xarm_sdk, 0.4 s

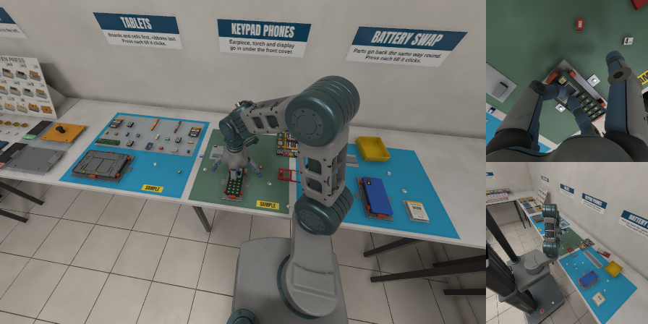R 428 243 48, 0 0 -100, -100 5 0, 10, tips 0 -16 157, 98 0 156, 0 14 157, -99 0 155. Base. Camera 13 171 693, 59 6 -81, 11 -99 0
arm.set_servo_cartesian([427.7, 242.9, 48.5, -179.9, 0.2, -92.7])
arm.set_gripper_position(55)
arm.move_thumb(0.0, -15.9, 156.9)
arm.move_index(97.9, 0.0, 155.8)
arm.move_middle(0.0, 13.6, 157.2)
arm.move_ring(-98.5, 0.0, 155.3)
base.move(0.0, 0.0, 0.0)

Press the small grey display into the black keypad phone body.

arm.set_servo_cartesian([427.6, 242.9, 49.3, -179.9, 0.1, -92.7])
arm.set_gripper_position(82)
arm.move_thumb(0.0, -18.4, 156.9)
arm.move_index(120.6, 0.0, 141.2)
arm.move_middle(0.0, 18.6, 157.2)
arm.move_ring(-118.1, 0.0, 142.7)
base.move(0.1, 0.0, 0.0)
